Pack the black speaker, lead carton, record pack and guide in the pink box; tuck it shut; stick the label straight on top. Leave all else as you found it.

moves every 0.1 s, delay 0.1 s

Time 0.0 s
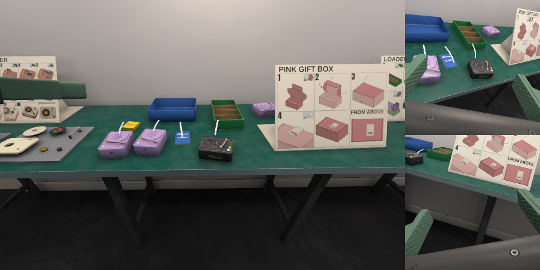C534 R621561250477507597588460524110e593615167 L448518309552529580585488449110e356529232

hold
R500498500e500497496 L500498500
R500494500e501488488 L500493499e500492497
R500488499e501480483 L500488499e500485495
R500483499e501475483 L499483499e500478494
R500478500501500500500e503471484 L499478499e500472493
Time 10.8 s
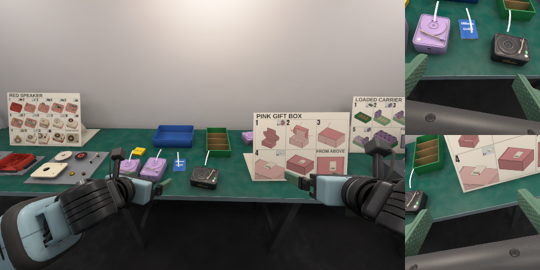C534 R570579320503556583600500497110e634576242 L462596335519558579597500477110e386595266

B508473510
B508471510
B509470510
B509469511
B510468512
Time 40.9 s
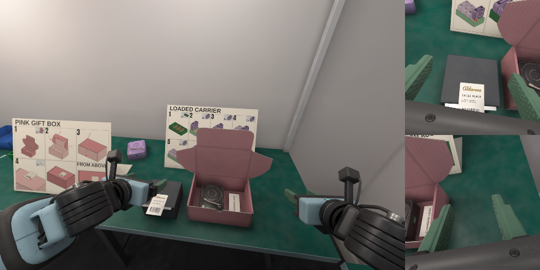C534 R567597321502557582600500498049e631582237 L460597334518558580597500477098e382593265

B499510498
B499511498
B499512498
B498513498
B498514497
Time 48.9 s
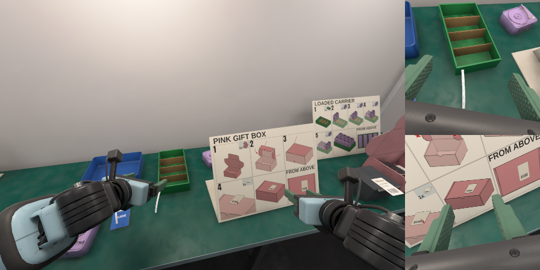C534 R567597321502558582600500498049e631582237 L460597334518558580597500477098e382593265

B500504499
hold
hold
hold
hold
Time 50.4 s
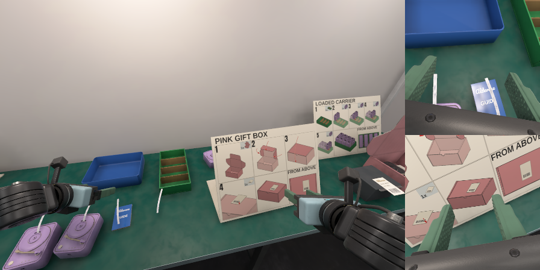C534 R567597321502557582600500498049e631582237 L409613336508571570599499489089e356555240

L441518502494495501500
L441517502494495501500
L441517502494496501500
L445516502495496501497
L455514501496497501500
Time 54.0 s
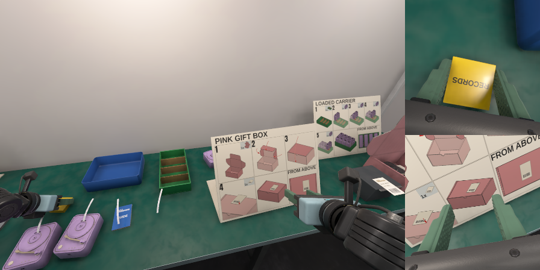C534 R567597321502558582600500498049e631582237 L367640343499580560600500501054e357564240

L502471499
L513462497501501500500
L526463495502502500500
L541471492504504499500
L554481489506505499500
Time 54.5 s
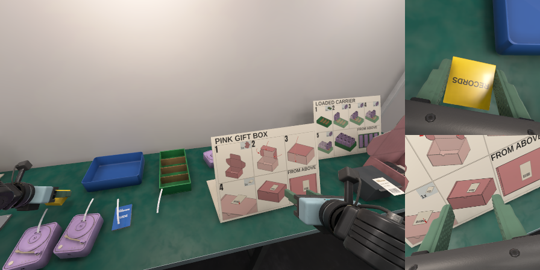C534 R567597321502557582600500498049e631582237 L373625342500579562600501499054e355552239

L560486488506506499500
L561487489506506498500
L560486489507506498500
L559486489507505499500
L560486488507505499500
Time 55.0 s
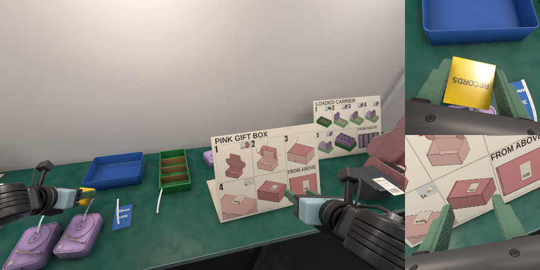C534 R567597321502558582600500498049e631582237 L407615335509570571599500488054e356556240

L559486489506506499500
L559486489506506499500e515547515
L555487489506505499500
L546489491506504499500
L533492494504503499500
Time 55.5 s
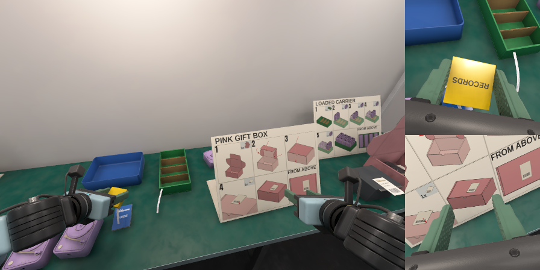C534 R567597321502558582600500498049e631582237 L439607329517561577598500478054e364580247

L518496497
hold
hold
hold
hold
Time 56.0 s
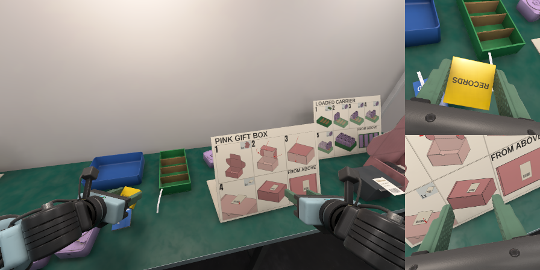C534 R567597321502558582600500498049e631582237 L446606328519559579597500477054e367584249

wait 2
B500498500
B500496501
B500495501
B500494501
B500492501
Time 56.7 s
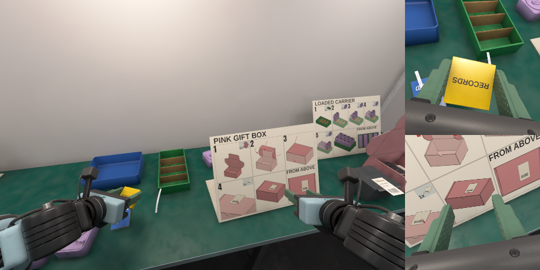C534 R567597321502558582600500498049e631582237 L445606328519559579597500477054e367584249

B500491502
B501490502
B501488502
L500500500 B500487503
B500486503
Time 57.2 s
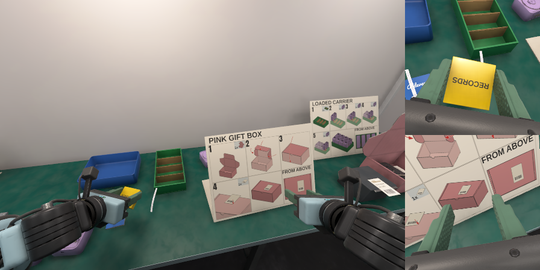C534 R567597321502558582600500498049e630582237 L446606328519559579597500477054e367584250

B500484503
B500483503
B501482503
B501480504
B501479504
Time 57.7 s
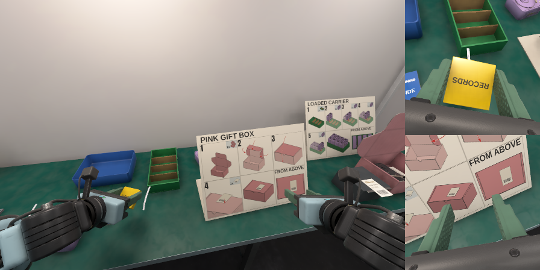C534 R567597321502558582600500498049e631582237 L446606328519559579597500477054e367584249

B500478504
B500477504
B501476505
B501475505
B501474505
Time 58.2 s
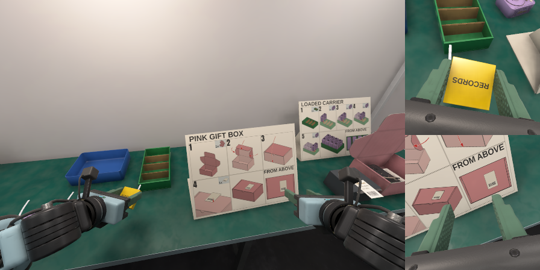C534 R567597321502557582600500498049e630582237 L445606328519559579597500477054e366584250

B501472505
B501471505
B500471506
B500470506
B501469506
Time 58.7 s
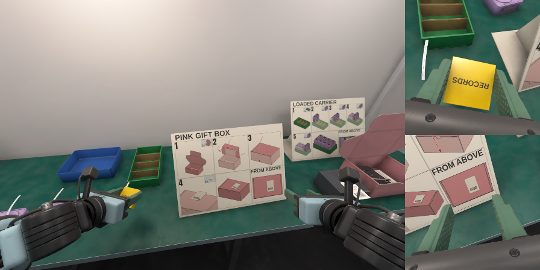C534 R567597321502558582600500498049e631582237 L445606328519559579597500477054e367584249

B501468506
B501467506
B501466506
B501465507
B501464507
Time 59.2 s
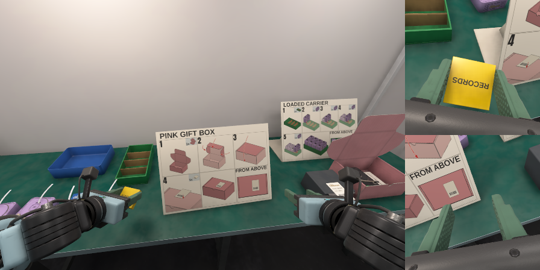C534 R567597321502558582600500498049e631582237 L445606328519559579597500477054e367584249

B501464507
B501463507
B501463507
B501462507
B501462507
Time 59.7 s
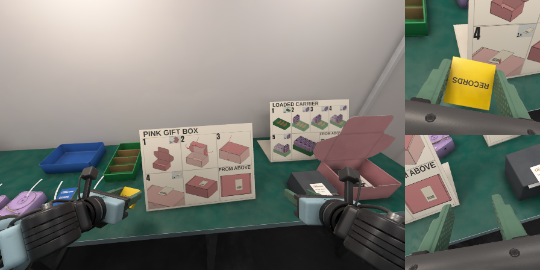C534 R567597321502558582600500498049e631582237 L446606328519559579597500477054e367584249

B501461507
B501461507
B501461507
B501461508
B502460508
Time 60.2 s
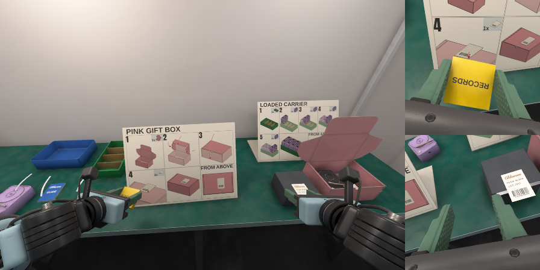C534 R567597321502558582600500498049e629582237 L445606328519559579597500477054e365584250

B502459508
B501459507
B501460507
B501460508
B501460508
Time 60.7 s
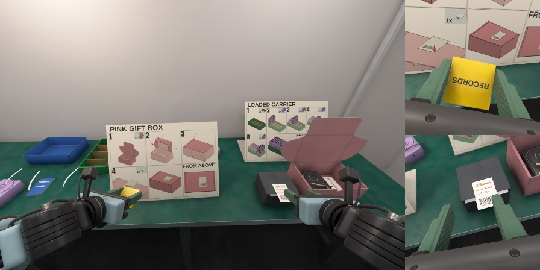C534 R567597321502558582600500498049e631582237 L445606328519559579597500477054e367584249

B501459508
B501459507
B501460507
B501460508
B501460508
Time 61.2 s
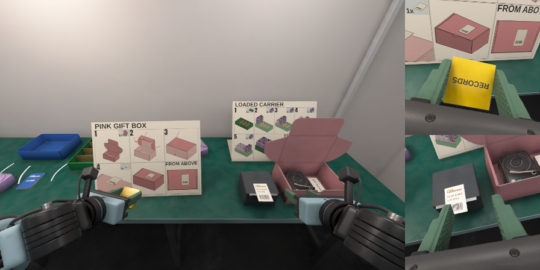C534 R567597321502558582600500498049e631582237 L445606328519559579597500477054e367584249

B501460508
B501461507
B501461507
B502462507
B502462507
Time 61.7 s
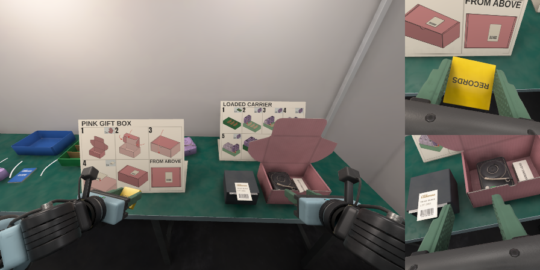C534 R567597321502557582600500498049e631582237 L445606328519559579597500477054e367584250

B501463507
B501463507
B501464507
B501465507
B501465507
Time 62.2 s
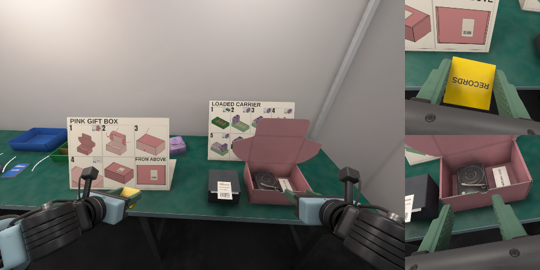C534 R567597321502558582600500498049e629582237 L445606328519559579597500477054e365584250

B501465506
B501466506
B501468506
B500469506
B500470506
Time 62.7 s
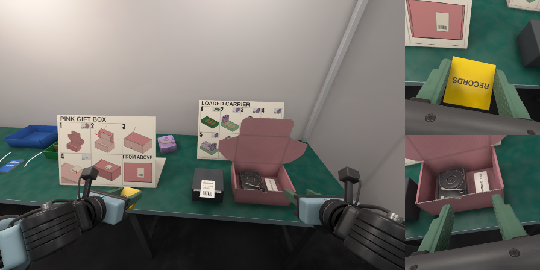C534 R567597321502558582600500498049e631582237 L445606328519559579597500477054e367584249

B501470506
B501471505
B501472505
B501473505
B501474505
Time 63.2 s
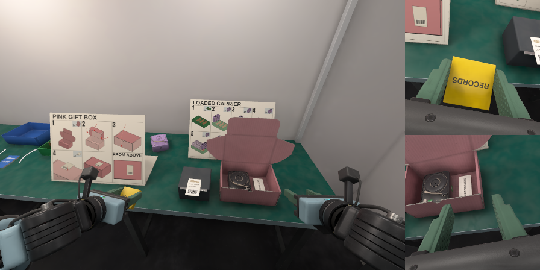C534 R567597321502558582600500498049e629582237 L445606328519559579597500477054e366584250

B500476505
B500477505
B501478504
B501479504
B501480504
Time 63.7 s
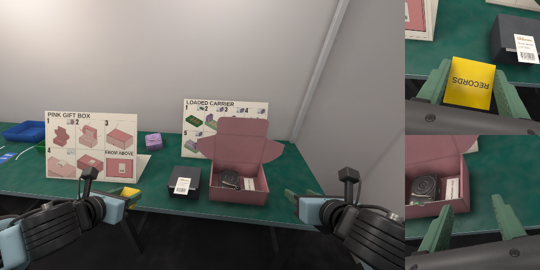C534 R567597321502558582600500498049e631582237 L445606328519559579597500477054e367584249

B500481503
B500482503
B500484503
B501486503
B501487503
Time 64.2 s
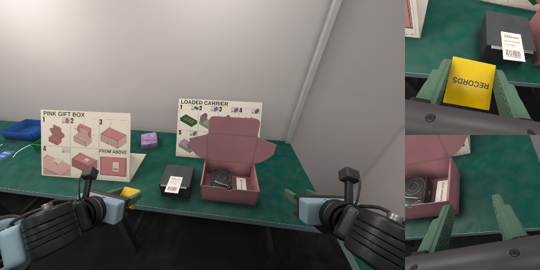C534 R567597321502557582600500498049e631582237 L445606328519559579597500477054e367584249

B500488502
B500489502
B500490502
B500492501
B500494501
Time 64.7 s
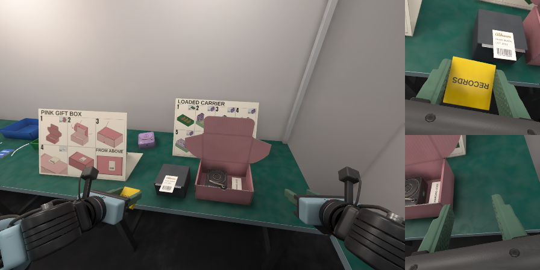C534 R567597321502558582600500498049e630582237 L445606328519559579597500477054e367584250

B500495501
B500496501
hold
B500499500
hold
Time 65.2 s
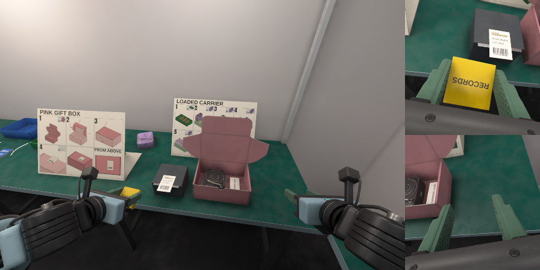C534 R567597321502558582600500498049e631582237 L445606328519559579597500477054e367584249

hold
L512501508499499500500
L526503517497499501500
L538505526495498501500
L546505530494498501500
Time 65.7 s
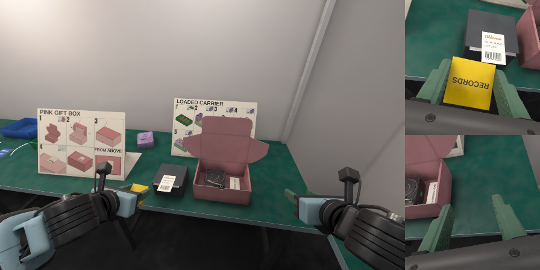C534 R567597321502558582600500498049e631582237 L455607335517562576598500478054e379594260

L551505532494498501500
L551504532494498501500
L551504532494498501500
L550505533494498501500
L550505533495497501500
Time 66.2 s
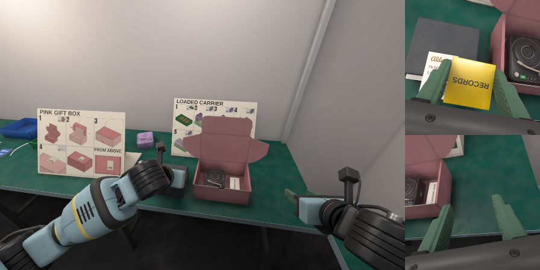C534 R567597321502558582600500498049e631582237 L484610353513572568598500482054e412599283

L551505533495497501500
L549505532494498501500
L547505531494498500500
L538504525496498500500
L527503518498499500500
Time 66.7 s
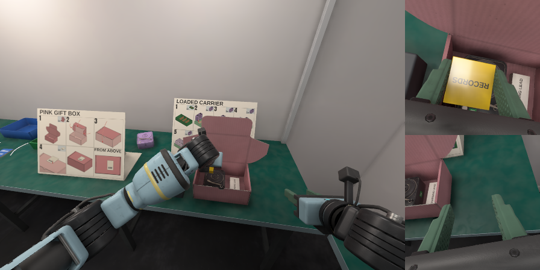C534 R567597321502558582600500498049e631582237 L510612369508579560599500486054e443589294

L514502510499499500500
hold
hold
hold
hold
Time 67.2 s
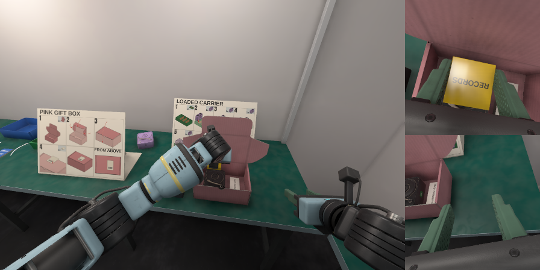C534 R567597321502558582600500498049e631582237 L514613372508580560599500487054e448587294

hold
L499500501
hold
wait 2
L502512498
L504524496
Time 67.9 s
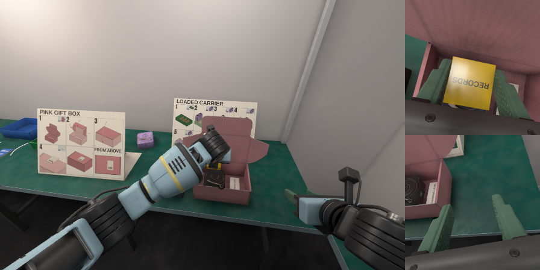C534 R567597321502558582600500498049e631582237 L514613372508580560599500487054e448587294

L503529497500501500500
L502527499
L500521500
L500515499500500500510
L500508499
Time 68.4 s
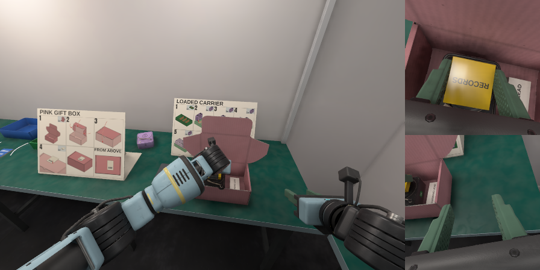C534 R567597321502558582600500498049e631582237 L515626371508580560599500486054e449592291

hold
L500500500
hold
hold
L500487500
L499474500e499495503
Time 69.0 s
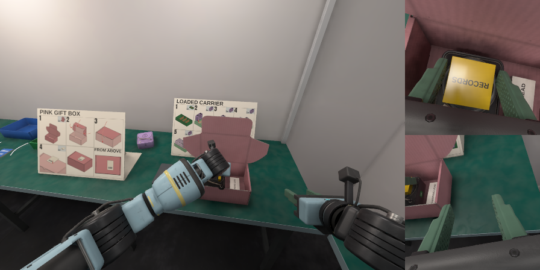C534 R567597321502558582600500498049e631582237 L515626371508580560599500486064e449592291

L493465496501500499500
L485464490502500499500
L471471482504501499500
L461482474506502499500
L456488471507502499500
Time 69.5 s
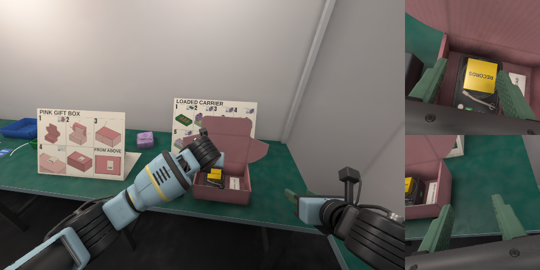C534 R567597321502557582600500498049e631582237 L505610365510577563599499485064e440592292

L456488471507502499500
L456488471507502499500
L456488471506502499500
L455488471506502499500
L455488471507502499500e449500471
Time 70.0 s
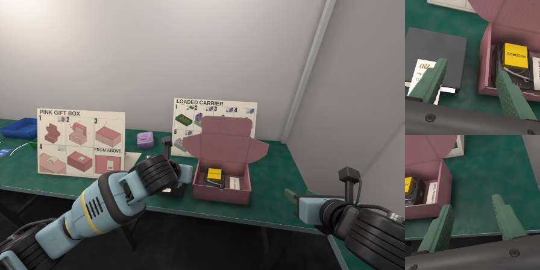C534 R567597321502557582600500498049e631582237 L479602347515566574598499480064e405598280

L458489472506502499500e452497469
L461489474506502499500e453491469
L467491479505502499500e460489472
L476494485503501499500e471489478
L488497492
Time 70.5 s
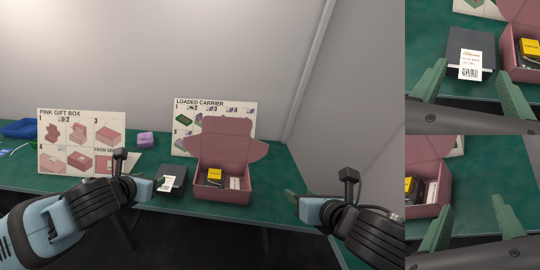C534 R567597321502557582600500498049e631582237 L459597335519558579597500477064e382594264

hold
hold
hold
L499500500
B500501500
L500500500 B500503500
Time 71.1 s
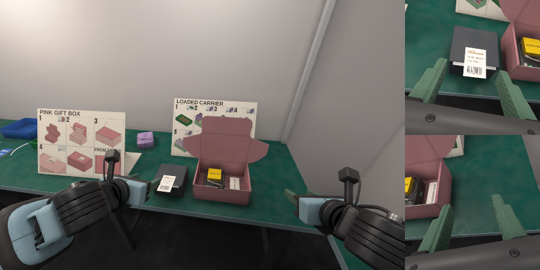C534 R567597321502558582600500498049e631582237 L459597334519558580597500477064e381594264

B501506500
B501508500
B501510500
B502512500
B502514500
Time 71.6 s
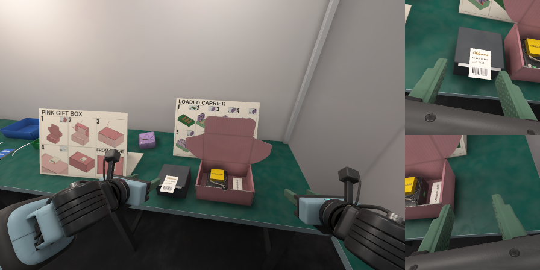C534 R567597321502557582600500498049e630582237 L458597334519558580597500477064e380594264

B502516500
B502518500
B503520500
B503522500
B503524500
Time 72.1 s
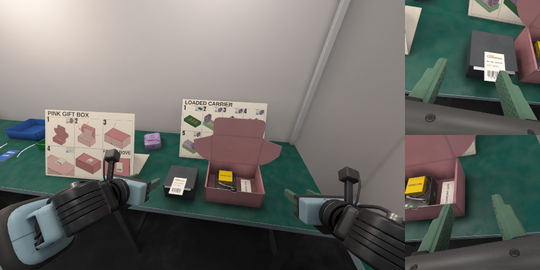C534 R567597321502557582600500498049e630582237 L458597334519558580597500477064e380594264

B504525500
B504527499
B504528499
B504530500
B504532500
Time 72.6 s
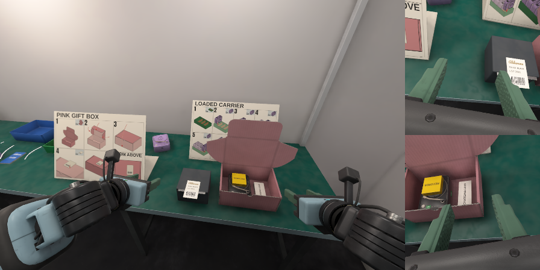C534 R567597321502558582600500498049e629582237 L458597334519558580597500477064e379594264

B504533500
B504534500
B505535500
B505536500
B505537500
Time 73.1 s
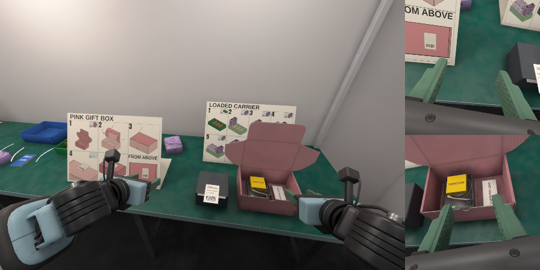C534 R567597321502557582600500498049e629582238 L458597334519558580597500477064e379594264

B505537500
B505538500
B505539499
B505539499
B505540500
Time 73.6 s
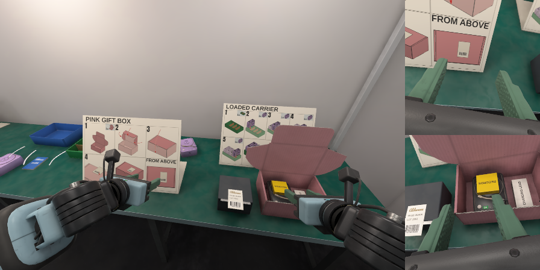C534 R567597321502558582600500498049e629582237 L458597334519558580597500477064e379594264

B506540500
B506540500
B505540500
B505539500
B505539500
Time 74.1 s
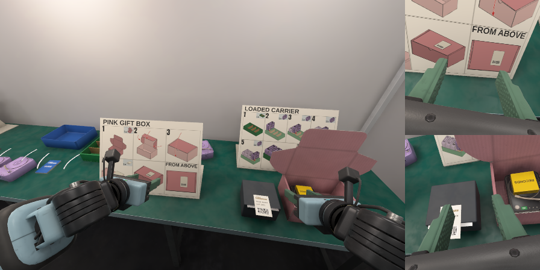C534 R567597321502558582600500498049e631582237 L458597334519558579597500477064e381594263

B505539500
B505538500
B505536499
B505536499
B505535500
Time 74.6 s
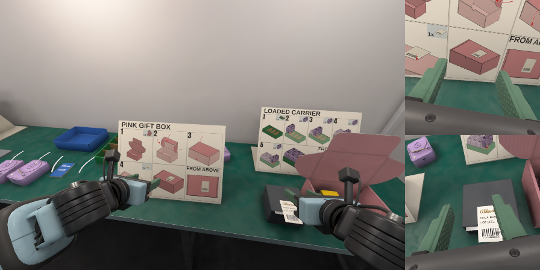C534 R567597321502558582600500498049e631582237 L459597334519558579597499477064e381594264

B505534500
B504533500
B504532500
B504531500
B504529500
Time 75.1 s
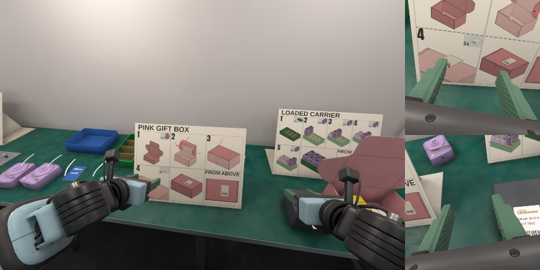C534 R567597321502558582600500498049e631582237 L458597334519558580597500477064e381594264

B504527500
B504526500
B503524500
B503522500
B502520500
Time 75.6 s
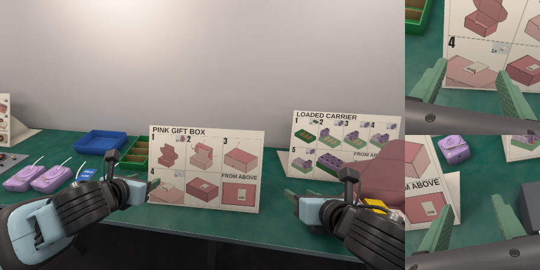C534 R567597321502558582600500498049e630582237 L459597334519558579597499477064e380594264

B502518499
B502516499
B502514500
B502513501
B502510500
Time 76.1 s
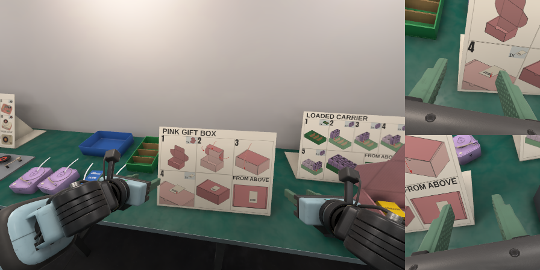C534 R567597321502558582600500498049e631582237 L459597334519558579597499477064e381594264

B501508500
B500506500
hold
B500501500
hold
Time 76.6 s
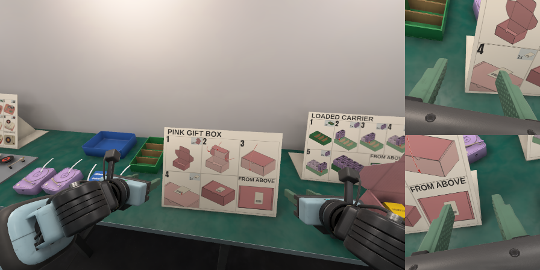C534 R567597321502557582600500498049e631582237 L459597334519558580597499477064e381594264

hold
hold
hold
hold
L489505505500499500503
L476510511500498500505
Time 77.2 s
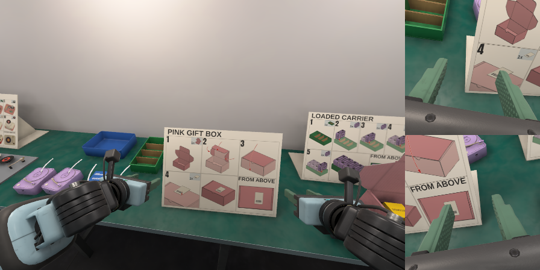C534 R567597321502558582600500498049e631582237 L458597334519558580597499477064e380593262

L464514516500498500500
L456517520500498500503
L453518522500497500500
L452519522500497500500
L451519522500497500500
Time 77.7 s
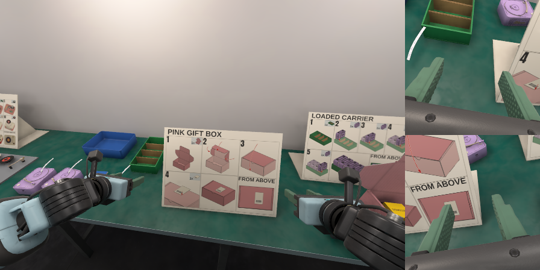C534 R567597321502557582600500498049e631582237 L436606345515558580598499482072e367582251

L450519523501496500505
L451519523500497500500
L451519522500497501503
L451519522500496501500e498498497
L451520522500496500503
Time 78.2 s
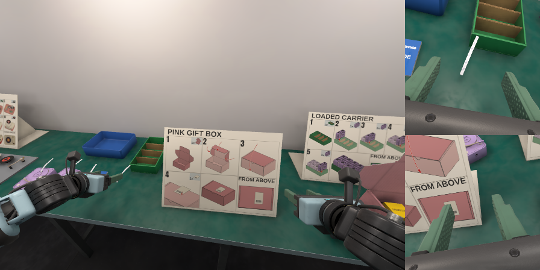C534 R567597321502558582600500498049e631582237 L408617357509558581599500489080e363576247

L453519522500497500500
L456517520501497501500
L464513516501497500500
L473510512500498500500
L486505506
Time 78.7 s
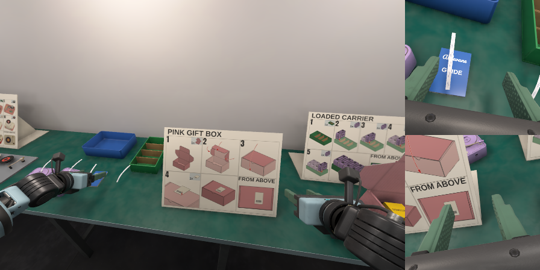C534 R567597321502558582600500498049e631582237 L385626368505557582600500494083e364577250

hold
hold
hold
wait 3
L501500500
hold
